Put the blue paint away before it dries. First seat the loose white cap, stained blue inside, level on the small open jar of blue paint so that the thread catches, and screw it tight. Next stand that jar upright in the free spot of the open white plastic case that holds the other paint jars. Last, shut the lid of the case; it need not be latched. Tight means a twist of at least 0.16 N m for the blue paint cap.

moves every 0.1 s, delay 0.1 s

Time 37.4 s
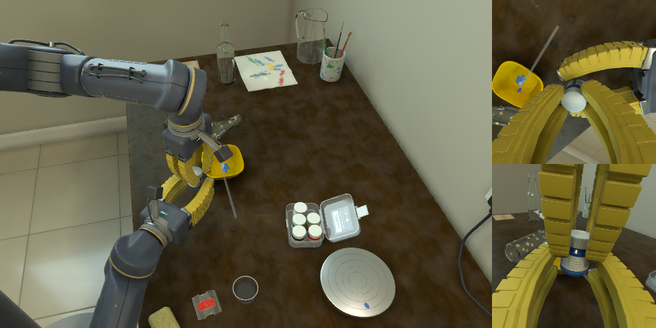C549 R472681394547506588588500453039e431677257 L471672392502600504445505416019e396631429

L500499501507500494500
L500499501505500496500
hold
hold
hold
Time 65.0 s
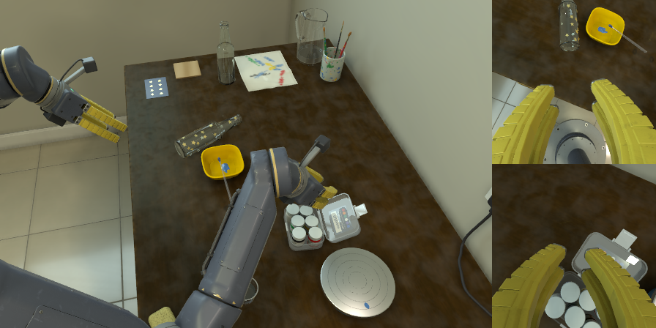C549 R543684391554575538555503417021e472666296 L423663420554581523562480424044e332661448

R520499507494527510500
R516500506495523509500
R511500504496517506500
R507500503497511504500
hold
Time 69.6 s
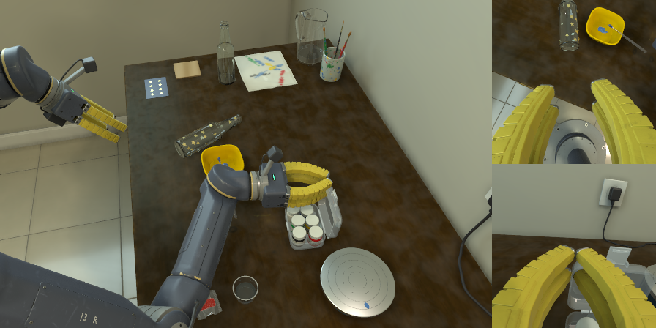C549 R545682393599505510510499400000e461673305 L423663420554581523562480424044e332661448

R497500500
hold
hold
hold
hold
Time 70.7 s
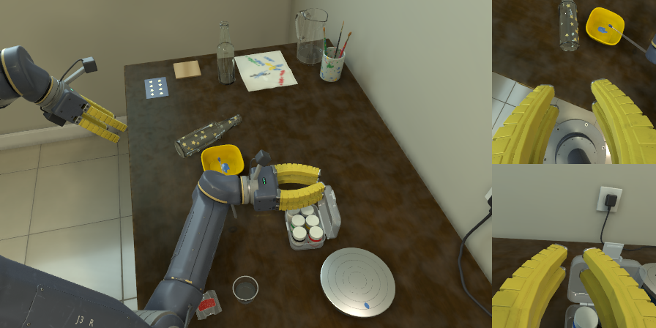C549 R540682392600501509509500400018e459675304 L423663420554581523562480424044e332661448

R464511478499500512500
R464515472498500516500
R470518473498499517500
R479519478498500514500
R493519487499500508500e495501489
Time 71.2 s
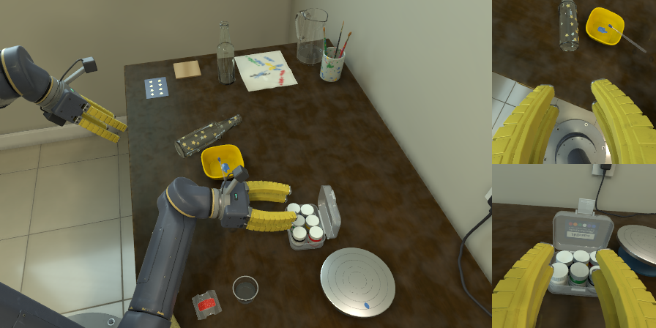C549 R522689380596526511511500401050e446680291 L423663420554581523562480424044e332661448

R505518496e504498497
R511511500e507497502
R510504502
R507500501
R505499500
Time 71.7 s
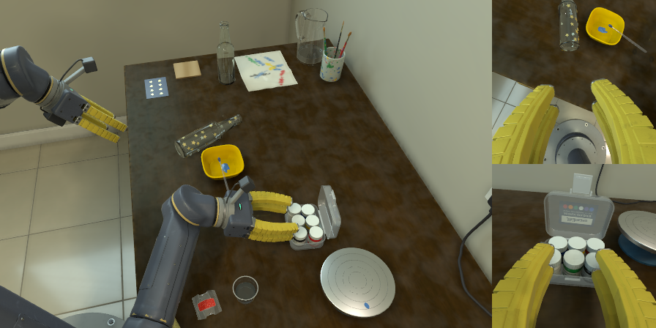C549 R525695378595530510511500401050e447680288 L423663419554581523562480424044e332661448

R500497500
R496492499500500501492
R495477499
R497463500
R506457501499500505500
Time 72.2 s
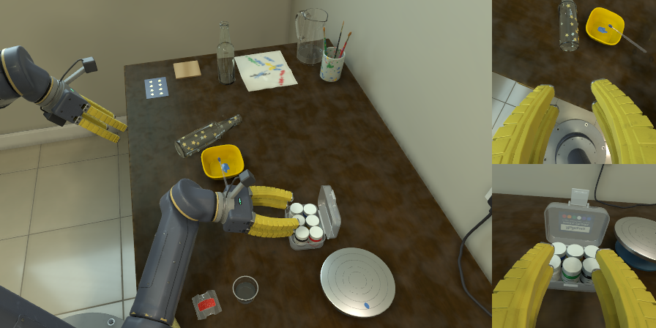C549 R524688378594531510511500401050e447680288 L423663419554581523562480424044e332661448

R519459501498501511500
R534466502497501519500
R541473504497501524500
R537479504498500522500
R526486503499500517500
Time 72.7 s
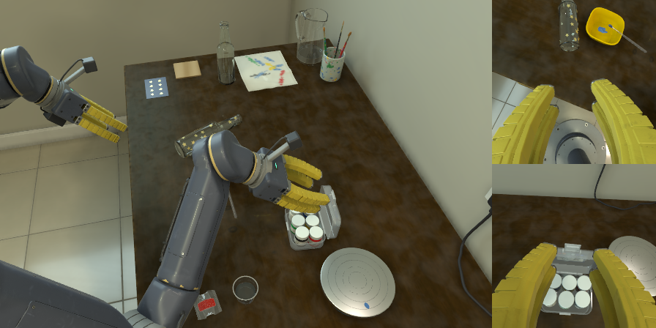C549 R539669379582557508510500401043e455676303 L423663420554581523562480424044e332661448

R513493501499500509500
R504498501
hold
R500500500500500500500
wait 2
R506506501
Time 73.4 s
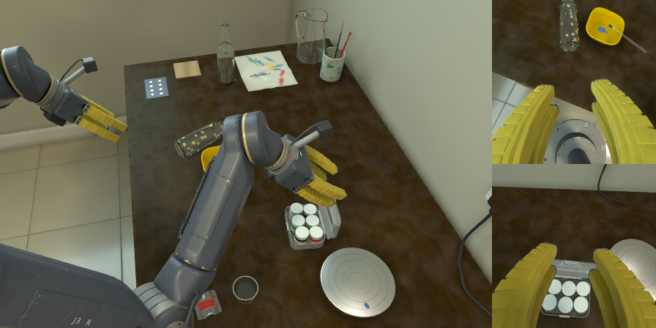C549 R544667379574567508511500401043e460673313 L423663420554581523562480424044e332661448

R513512502
R520519503
R523523504
R517522503
R507517502
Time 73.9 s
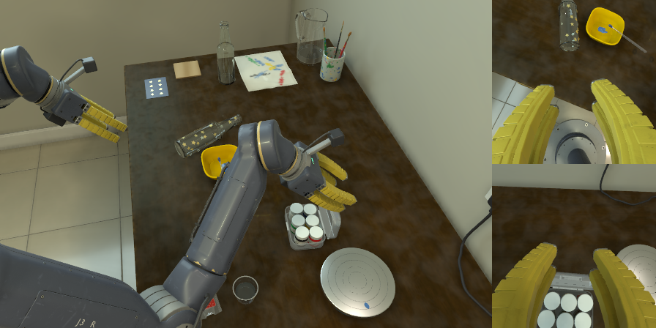C549 R551674380574567507510500401043e465670310 L423663420554581523562480424044e332661448

R493510500
R482504498
R475505497
R474509497
R476513497
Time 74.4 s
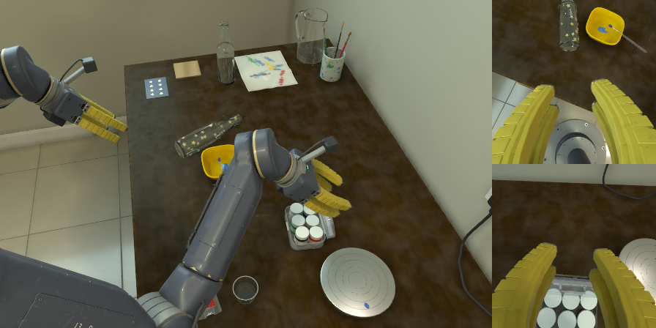C549 R547678380574566508510500401043e462672308 L423663419554581523562480424044e332661448

R477511497500501500500
R479513497
R481515498
R486514499
R490511499
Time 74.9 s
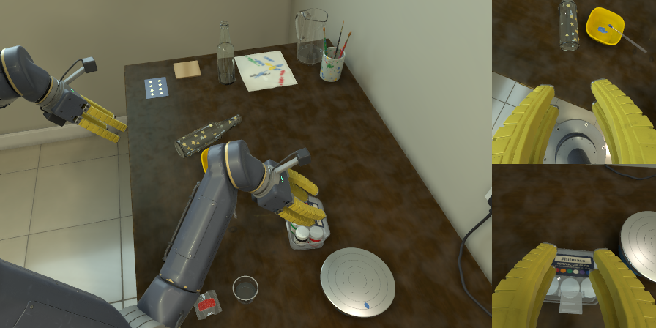C549 R535685379574567507510500400043e453678304 L423663419554581523562480424044e332661448

R496506499
hold
R500500500
hold
hold
R499502500
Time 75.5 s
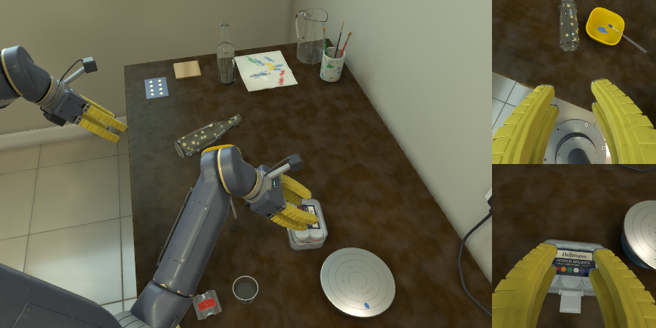C549 R532688379574567507510500400043e451679303 L423663420554581523562480424044e332661448

R498505500
R498506500
R498505500
R498504500
R498503500500499500500
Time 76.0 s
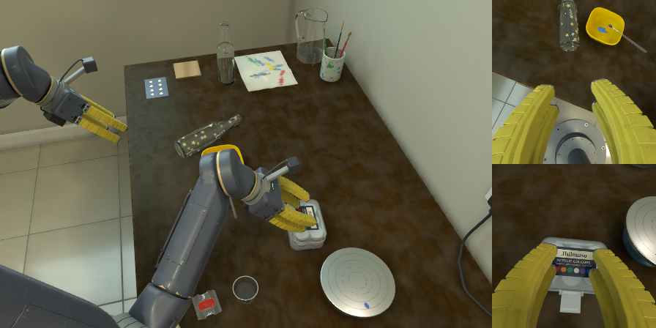C549 R532691379574567507510500400043e450679302 L423663420554581523562480424044e332661448

R499502500
R499502500500500500500
R499503500
R499503500
R499503499
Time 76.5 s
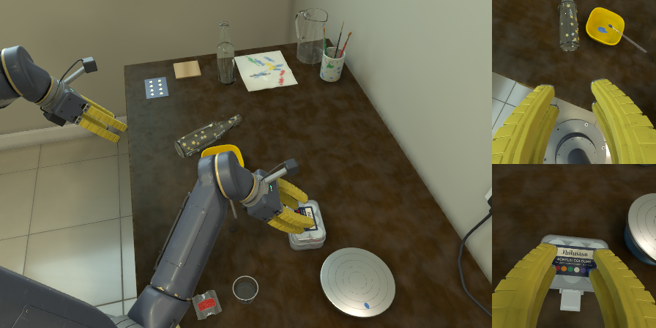C549 R531692379574567508510500401043e450679301 L423663420554581523562480424044e332661448

R499504499
R499505500
R500500500500500500500
hold
hold
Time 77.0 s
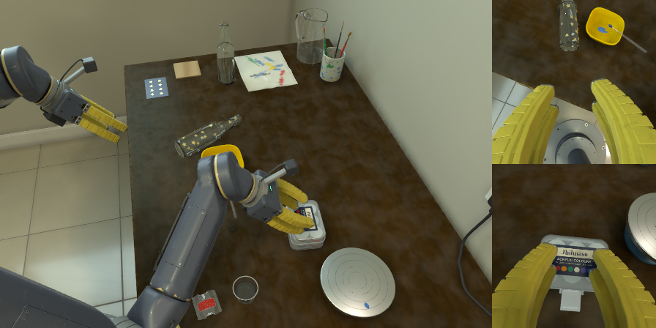C549 R531692379574567508510501401043e449679301 L423663420554581523562480424044e332661448

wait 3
R499496500499500500519
R498489499
R495477499
R490467499
R483458499
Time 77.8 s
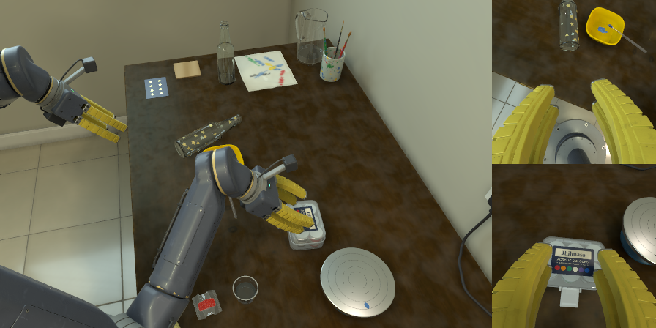C549 R530687378574567508510500401061e449679303 L423663419554581523562480424044e332661448

R476452498
R473451496
R474456496
R481467498
R488479499
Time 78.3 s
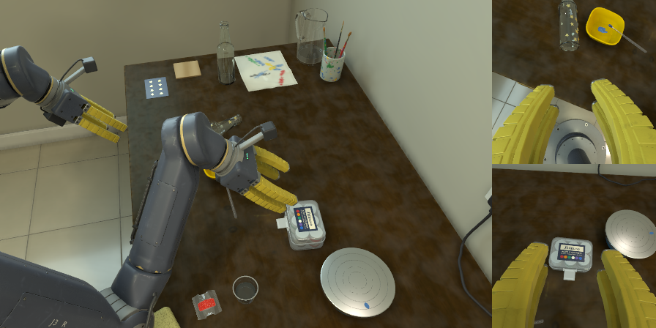C549 R516661377574567508511500401063e440681320 L423663419554581523562480424044e332661448

R494490499
hold
hold
hold
hold
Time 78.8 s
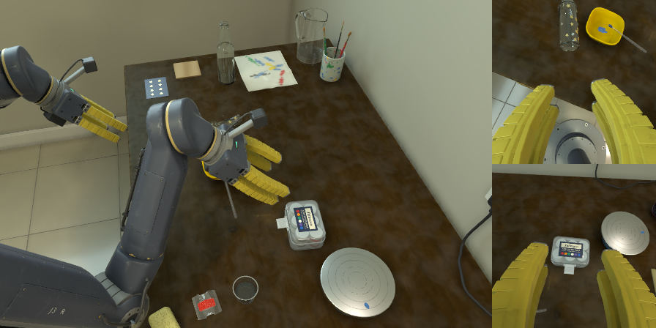C549 R514657377574567507510500401063e439681322 L423663420554581523562480424044e332661448

hold
hold
hold
hold
hold
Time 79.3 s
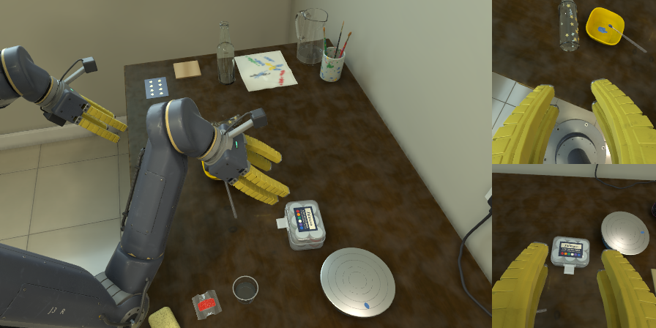C549 R514657377574567507510500401063e439681323 L423663420554581523562480424044e332661448

hold
hold
hold
hold
hold
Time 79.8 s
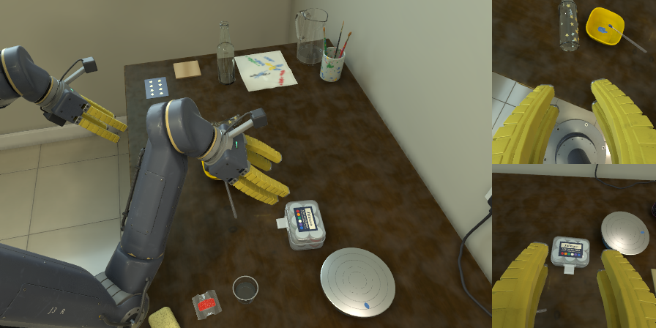C549 R514657377574567507510500401063e439681323 L423663420554581523562480424044e332661448

done
